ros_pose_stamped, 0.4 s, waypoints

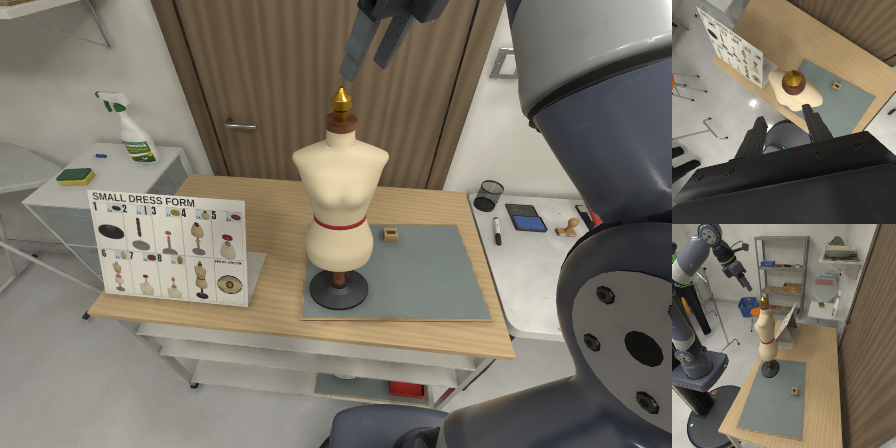R 414 155 1434, 27 33 -90, 77 -64 -1, 53. Base. Head 5 46. Camera 21 161 1555, 69 6 -72, 9 -100 0
pose: {position: {x: 0.4143, y: 0.1552, z: 1.4338}, orientation: {x: -0.883, y: -0.416, z: -0.197, w: 0.096}}
gripper: {position: 0.0527}
base: {forward: 0.0000, left: 0.0000, turn_left: 0.000}
head: {pan: 0.086, tilt: 0.803}

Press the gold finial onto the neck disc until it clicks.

pose: {position: {x: 0.3730, y: 0.1436, z: 1.4521}, orientation: {x: -0.883, y: -0.416, z: -0.195, w: 0.096}}
head: {pan: 0.084, tilt: 0.803}
